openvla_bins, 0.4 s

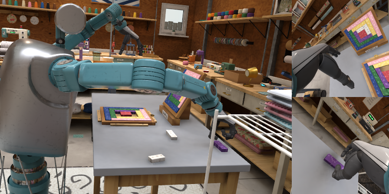R 297 173 1047, -8 97 22, 98 4 22, 20, tips 16 22 106, 17 71 107, 6 43 74. L -79 -231 1398, -8 97 23, -87 4 -48, 96, tips 15 12 123, 21 -106 124, 4 -106 125. Base. Camera 411, 8 -97 -23

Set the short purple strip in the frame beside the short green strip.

127 135 129 129 128 128 53 128 128 128 128 128 128 128 128 128 128 128 128 128 128 128 255 128 128 128 128 128 128 128 128 128 128 128 128
